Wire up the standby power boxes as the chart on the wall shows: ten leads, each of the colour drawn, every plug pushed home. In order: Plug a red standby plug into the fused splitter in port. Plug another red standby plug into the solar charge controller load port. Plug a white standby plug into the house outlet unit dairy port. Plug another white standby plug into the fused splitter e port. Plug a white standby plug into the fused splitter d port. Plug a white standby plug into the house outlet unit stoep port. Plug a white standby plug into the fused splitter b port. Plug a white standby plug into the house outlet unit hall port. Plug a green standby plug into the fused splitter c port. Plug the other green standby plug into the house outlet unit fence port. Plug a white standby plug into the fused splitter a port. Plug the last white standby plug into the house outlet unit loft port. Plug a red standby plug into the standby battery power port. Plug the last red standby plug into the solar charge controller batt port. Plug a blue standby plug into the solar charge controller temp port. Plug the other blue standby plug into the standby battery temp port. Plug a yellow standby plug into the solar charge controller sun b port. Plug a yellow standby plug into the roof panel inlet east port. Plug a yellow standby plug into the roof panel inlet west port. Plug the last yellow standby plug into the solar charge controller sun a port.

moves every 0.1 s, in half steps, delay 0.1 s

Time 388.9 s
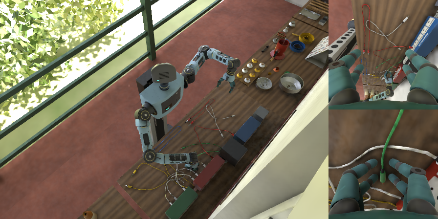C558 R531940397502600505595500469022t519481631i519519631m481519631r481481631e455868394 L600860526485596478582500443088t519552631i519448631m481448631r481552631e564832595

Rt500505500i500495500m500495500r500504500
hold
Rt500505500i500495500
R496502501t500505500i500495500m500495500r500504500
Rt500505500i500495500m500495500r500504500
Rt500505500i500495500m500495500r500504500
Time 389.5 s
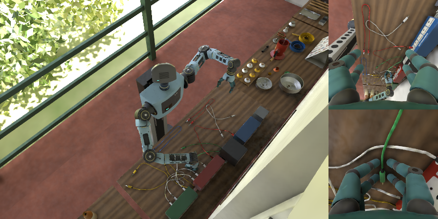C558 R531940397502600505595499469010t519487631i519514631m481516631r481484631e455868394 L600860526485596478582500443088t519552631i519448631m481448631r481552631e564832595

Rt500505500i500495500m500495500r500504500
Rt500505500i500495500m500495500r500504500
R496502501t500506500i500495500m500499500r500499500
Rt500507499i500494499
Rt500507499i500493499
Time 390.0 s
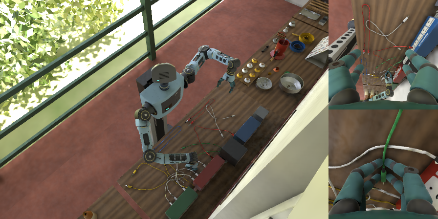C558 R531940397502600505595499469000t519493632i519509632m481514632r481487631e455868394 L600860526485596478582500443088t519552631i519448631m481448631r481552631e564832595

Rt500507497i500491496m500491497r500508498
Rt500514493i500480490m500481492r500519493
Rt500520488i500471482m500472485r500527486
Rt500521488i500470482m500471485r500527485
Rt500520488m500472484
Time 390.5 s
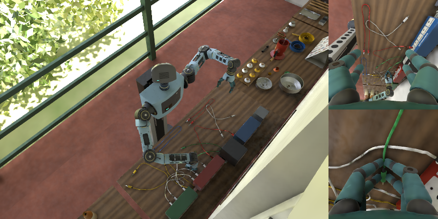C558 R531940397502600505595499469000t519495632i519508632m481512631r481489631e455868394 L600860526485596478582500443088t519552631i519448631m481448631r481552631e564833595

hold
hold
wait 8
R499494510
R502486518
R504464524
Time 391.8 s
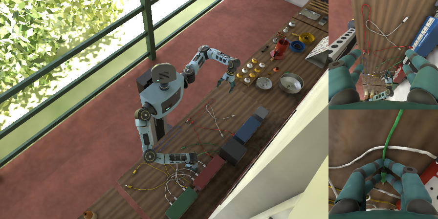C558 R531940397502600505595500469000t519496632i519507631m481511631r481489631e455868394 L600860526485596478582500443088t519552631i519448631m481448631r481552631e564833595

R506444523500496500500
R505430518497476502500e507472486
R503428512494452502500e513466484
R505442504489426502500e516466484
R506462498487406502500e517472489
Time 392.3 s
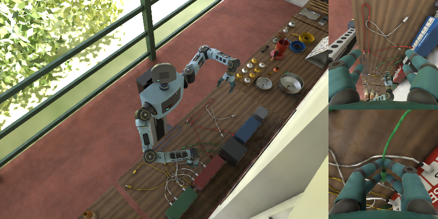C558 R533930401501600504598499479000t519496632i519507631m481511631r481490631e456865393 L600860526485596478582500443088t519552631i519448631m481448631r481552631e564832595

R512486492484394498500e516478492
R514504488483388497500
R514514486487392495500
R515520483488402493500
R520528477491430494500
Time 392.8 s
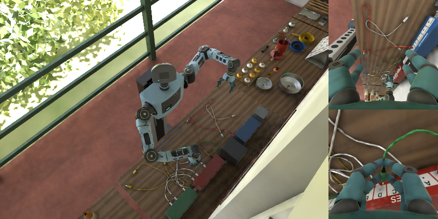C558 R535927399503600495588500548000t519496632i519507631m481511631r481490631e459861391 L600860526485596478582500443088t519552631i519448631m481448631r481552631e564833595

R524534474495458496500
R522530476
R517522482
R509512489
hold
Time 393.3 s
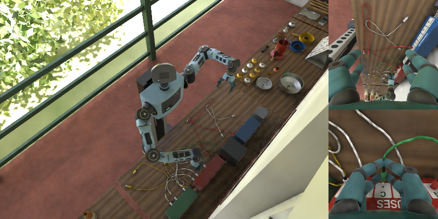C558 R540932395507600493568500573000t519496632i519507631m481511631r481490631e461861392 L600860526485596478582500443088t519552631i519448631m481448631r481552631e564833595

hold
R497500499
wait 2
R502498496
R506498494
R507498493
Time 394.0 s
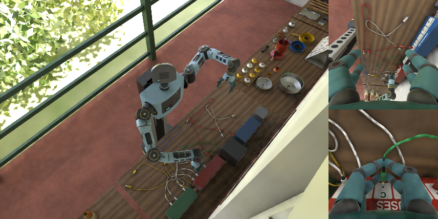C558 R541933394507599493568500573000t519496632i519507631m481511631r481490631e462862392 L600860526485596478582500443088t519552631i519448631m481448631r481552631e564833595

R506498494
R506498494
R504498492
R504498492
R503498493
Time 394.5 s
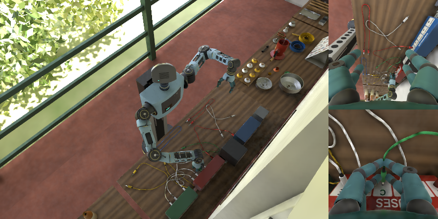C558 R543933393507599493568500573000t519496632i519506631m481511631r481490631e464862392 L600860526485596478582500443088t519552631i519448631m481448631r481552631e564833595

R501498494
hold
R501500497
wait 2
R501500494
R503500493
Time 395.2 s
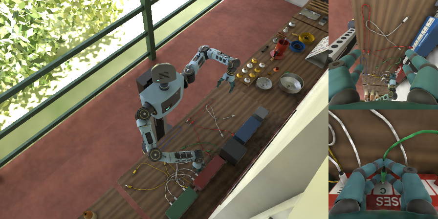C558 R543933392507599493568500573000t519496632i519507631m481511631r481490631e464862393 L600860526485596478582500443088t519552631i519448631m481448631r481552631e564833595

R506500491
R506500491
hold
hold
hold
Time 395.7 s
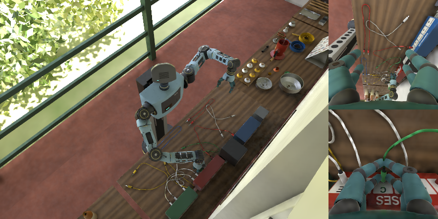C558 R544933391507599493568500573000t519496632i519507631m481511631r481490631e465862393 L600860526485596478582500443088t519552631i519448631m481448631r481552631e564833595

hold
Rt500516490i500475485m500475487r500524487
R499500496t500505495i500488492m500486493r500513493
R499500498t500493499i500504498m500500499r500500499
R497502499500500500500t500489500i500510500m500505500r500495500
R493502504507502507500t500489501i500511501r500495501
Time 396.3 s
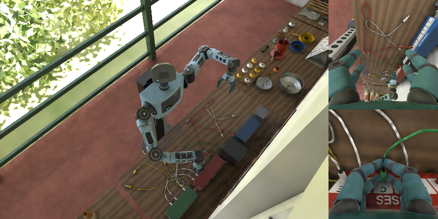C558 R544933391507599493568500573000t519493630i519507630m481512631r481488631e465861393 L600860526485596478582500443088t519552631i519448631m481448631r481552631e564833595

R489500509514506514500t500491501m500505501
R489498509513506515500t500498500i500503500m500502500r500498500
R493498507508504509500
Ri500499500m500499500r500501500
Rr500501500
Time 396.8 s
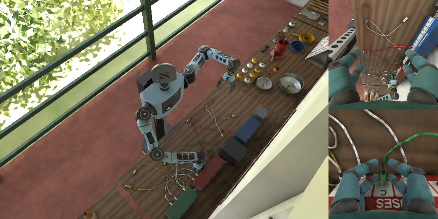C558 R543933392500600499570500572017t519483631i519517631m481517631r481483631e468862394 L600860526485596478582500443088t519552631i519448631m481448631r481552631e564833595

hold
hold
Rt500505500i500495500m500495500r500505500
hold
Rt500505500i500495500m500495500r500505500
Rt500505500i500495500m500499500r500501500
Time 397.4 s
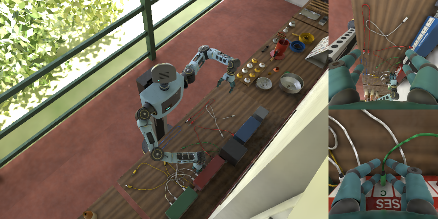C558 R543933392500600500570500571008t519488631i519512631m481513631r481487631e468862394 L600860526485596478582500443088t519552631i519448631m481448631r481552631e564833595

Rt500505500i500495500r500500499
Rt500505500i500495500m500500499r500500499
Rt500505500i500495500
Rt500506500i500494500
Rt500502499i500495499
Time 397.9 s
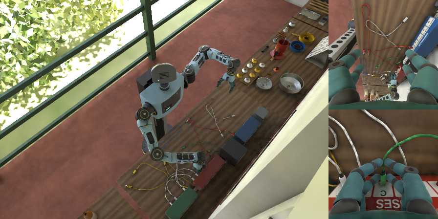C558 R543933392500600500570500571001t519492632i519510632m481514631r481486631e468862394 L600860526485596478582500443088t519552631i519448631m481448631r481552631e564833595

Rt500511494i500483492m500485495r500514495
Rt500520489i500471483m500473487r500526487
Rt500526484i500464474m500466479r500533479
Ri500465475
hold
hold
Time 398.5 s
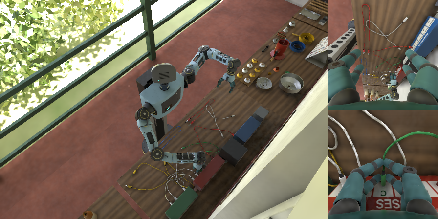C558 R543933392500600500570500571000t519494631i519505631m481511631r481489630e468862394 L600860526485596478582500443088t519552631i519448631m481448631r481552631e564833595

hold
R501498497
R503498493
R508498490
R510498486i500468477
R512498485
R512498485
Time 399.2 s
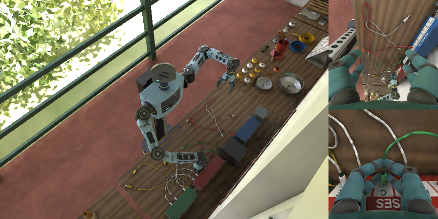C558 R543933392500600500570500571000t519494631i519505631m481511631r481489630e469862394 L599859527485596478582500443088t519552631i519448631m481448631r481552631e564833595

hold
hold
hold
R501498497t500523486r500531480
R497498499t500515491i500477485m500476486r500523487
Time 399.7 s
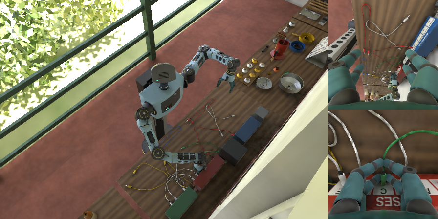C558 R544933391500600500570500572000t519494631i519505631m481511631r481489630e470862395 L599860526485596478582500443088t519552631i519448631m481448631r481552631e564833595

R497498499t500499498i500497496m500493496r500506497
R497496499t500488500i500512500m500506500r500493501
R497484502t500486501i500515501m500508501r500491501
R492470506t500488501i500514501m500508501r500491501
R477450520t500495500i500507500m500505500r500495500
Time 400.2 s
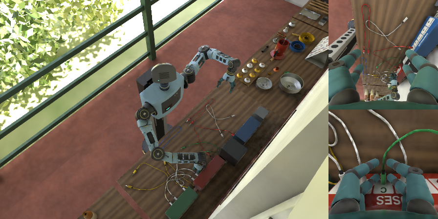C558 R544932391500600499570500571018t519482631i519516631m481517631r481483631e469861394 L600860526485596478582500443088t519552631i519448631m481448631r481552631e564833595

R464436536500504500500t499500500i500501500m500502500r500499500e463476477
R449444561501528502500t500501500e457482479
R442460582501558502500t500501500m500499500
R448480588504586502500
R459490583504602502500
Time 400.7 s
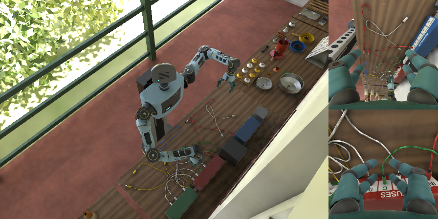C558 R536922401501600499582500557023t519480631i519520631m481520631r481480631e462858390 L600860526485596478582500443088t519552631i519448631m481448631r481552631e564833595

R468496577506610501500
R473498574506614501500
R474500573504614499500
R476500572504614499500
R476500572504614499500
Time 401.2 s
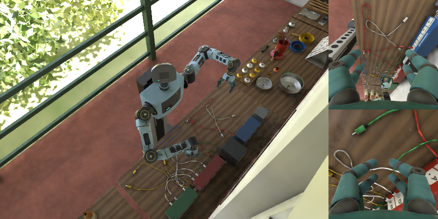C558 R530921417501600501599500484023t519480631i519520631m481519631r481481631e457864392 L600860526485596478582500443088t519552631i519448631m481448631r481552631e564833595

R476502572503614498500e495534521
R477508573503614498500e496536522
R477516573503610498500
R478532571503594498500
R479544562502572499500
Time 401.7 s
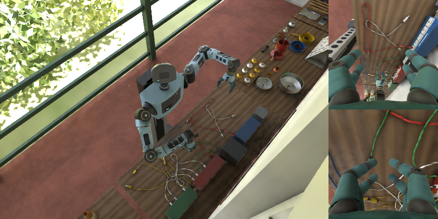C558 R526923432503600502558500418023t519480631i519520631m481519631r481481631e456871396 L600860526485596478582500443088t519552631i519448631m481448631r481552631e564833595

R484548547500544500500
R488542532500522500500
R492528517
hold
hold
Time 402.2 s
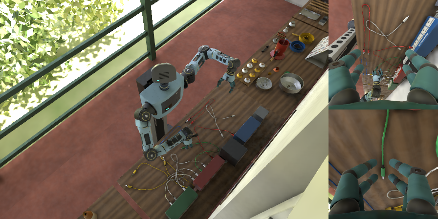C558 R524931440504600501535500406023t519480631i519520631m481519631r481481631e455878402 L600860526485596478582500443088t519552631i519448631m481448631r481552631e564833595

hold
R497500499
hold
R496504498
R492514496
R491524494501502497500
R488534493
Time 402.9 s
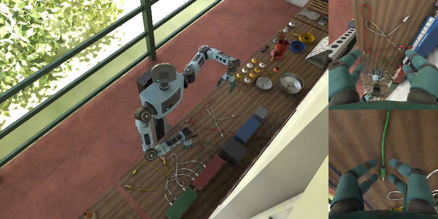C558 R524933439504600501535500406023t519480631i519520631m481519631r481481631e455879402 L600860526485596478582500443088t519552631i519448631m481448631r481552631e564833595

R489536495
R492534496
R496526498501500497500
R497520499
hold
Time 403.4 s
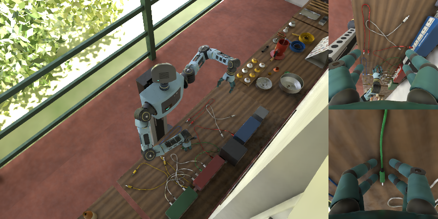C558 R523939439505600502534500406023t519480631i519520631m481519631r481481631e452880403 L600860526485596478582500443088t519552631i519448631m481448631r481552631e564833595

hold
R497504499
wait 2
Rt500505500i500495500m500495500r500505500
R497502499
Rt500505500i500495500m500495500
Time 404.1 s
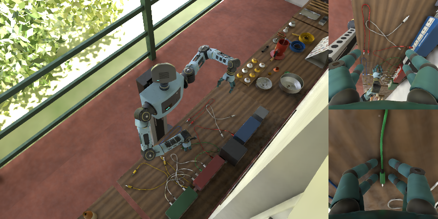C558 R522940439505600502534500406018t519483631i519517631m481518631r481482631e452880403 L600860526485596478582500443088t519552631i519448631m481448631r481552631e564833595

Rt500505500i500495500m500495500r500505500
Rt500505500i500495500m500495500r500505500
Rt500505500i500495500m500495500r500505500
Rt500505500i500495500m500494500r500505500
Rt500505500i500495500m500497500r500503500
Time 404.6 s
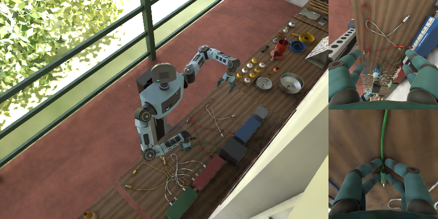C558 R522940439505600502534500406003t519491631i519510631m481513631r481487631e452880403 L600860526485596478582500443088t519552631i519448631m481448631r481552631e564833595

Rt500505500i500495500m500499500r500500499
Rt500506499i500494499m500499499r500500499
Rt500507499i500493499
Rt500503499i500492499
Rt500507497i500490496m500492498r500507498
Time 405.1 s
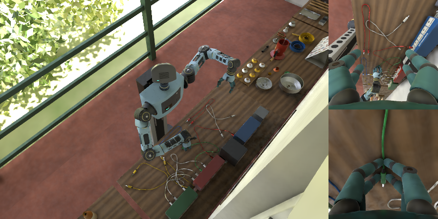C558 R522940438505600501534500406000t519494633i519508633m481513631r481487631e452880403 L600860526485596478582500443088t519552631i519448631m481448631r481552631e564833595

Rt500514492i500480489m500482492r500517493
Rt500521488i500472482m500473486r500526487
Rt500522488i500471481m500472485r500526486
Rt500521488m500473485
hold
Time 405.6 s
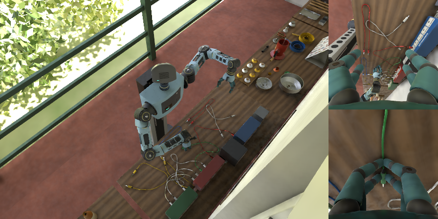C558 R522940439505600502534500406000t519495632i519506632m481511631r481490630e451880403 L600860526485596478582500443088t519552631i519448631m481448631r481552631e564833595

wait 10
R497486499
R496468498
R491442487
R485420471500496500500
R473404446500486500500e474450457
R463396424500474500500e458434449
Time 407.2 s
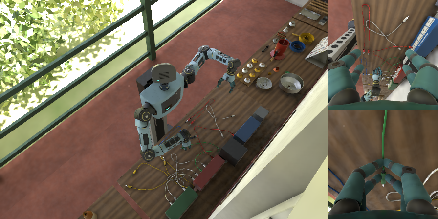C558 R522933437506600502535500406000t519495631i519506632m481511631r481490630e450878401 L600860526485596478582500443088t519552631i519448631m481448631r481552631e564833595

R453402401500456500500
R446414384499438503500
R440434372499424503500
R437454364499416503500
R437468359500412500500
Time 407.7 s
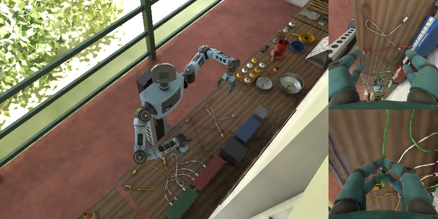C558 R513914417505600503562500422000t519495631i519506632m481511631r481490630e438863391 L600860526485596478582500443088t519552631i519448631m481448631r481552631e564833595

R436476355500410500500
R436480355500410500500
R435484356500410500500
R431492358498408501500
R426502362498408501500
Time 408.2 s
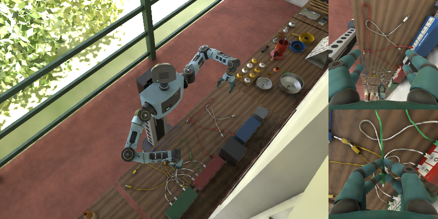C558 R500909388502600506596500473000t519496631i519506632m481511631r481490630e423851390 L600860526485596478582500443088t519552631i519448631m481448631r481552631e564833595

R418518367498408501500
R411532374498410501500
R405544381498410501500
R403550384497414499500
R404552386497424499500
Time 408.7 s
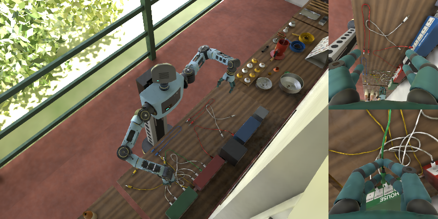C558 R484913361498600507593500536000t519496631i519506632m481511631r481490630e417847391 L600860526485596478582500443088t519552631i519448631m481448631r481552631e564833595

R411554386497436499500e511508498
R437560388497454502500e541522489
R468562391497472502500
R502558410497486502500
R524550431
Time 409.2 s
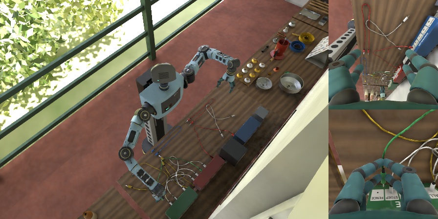C558 R469924338496600506571499570000t519496631i519506632m481511631r481490630e422850390 L599859526485596478582500443088t519552631i519448631m481448631r481552631e564832595

R529536454
R527524472
hold
hold
hold
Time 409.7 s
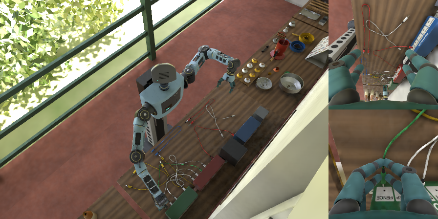C558 R473932327496600505569499572000t519496631i519506632m481511631r481490630e437855388 L600860526485596478582500443088t519552631i519448631m481448631r481552631e564832595

hold
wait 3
R501498502
hold
hold
R499500503
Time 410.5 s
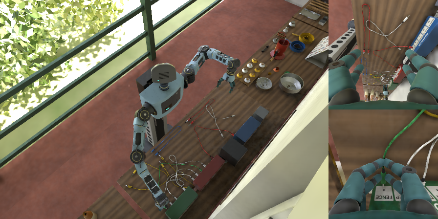C558 R474932327495600504569500572000t519496631i519506632m481511631r481490630e438855388 L600860526485596478582500443088t519552631i519448631m481448631r481552631e564832595

hold
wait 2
R502496499
R505494497
R507494496
R507496496
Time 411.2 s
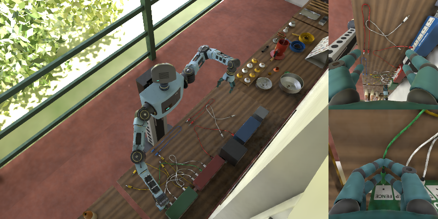C558 R474932327495600504569500572000t519496631i519506632m481511631r481490630e439855388 L600860526485596478582500443088t519552631i519448631m481448631r481552631e564832595

R507498496
R506498494
R506498494
R506500494
hold
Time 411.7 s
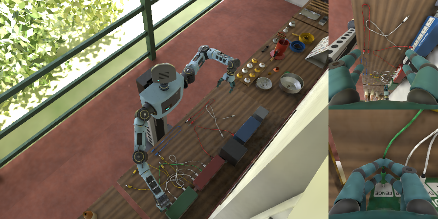C558 R476931325495600504569500572000t519496631i519506632m481511631r481490630e442855387 L600860526485596478582500443088t519552631i519448631m481448631r481552631e564832595

hold
R500498500
hold
hold
R503498498
R505498497
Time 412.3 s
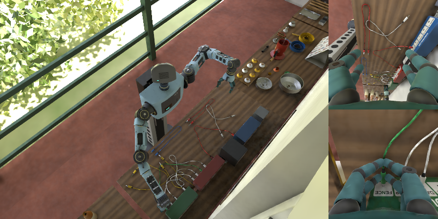C558 R476932325495600504569500572000t519496631i519506632m481511631r481490630e444856387 L600860526485596478582500443088t519552631i519448631m481448631r481552631e564832595

R506498494
R507498493
hold
hold
hold
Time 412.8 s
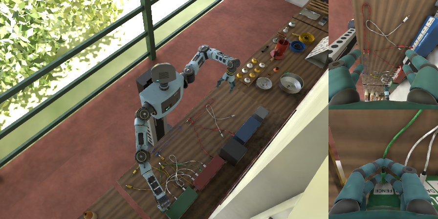C558 R477932324495600505569500572000t519496631i519506632m481511631r481490630e446855387 L600860526485596478582500443088t519552631i519448631m481448631r481552631e564832595

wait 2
Rt500512493i500480488m500481490r500518490
R501500502t500499498i500497496m500494497r500505497
R500502500499500498500t500489500i500508499m500504500r500496500
R497506502494500494500t500488500i500510499m500505500r500495500
R494508506491502489500i500509501m500505501r500495501
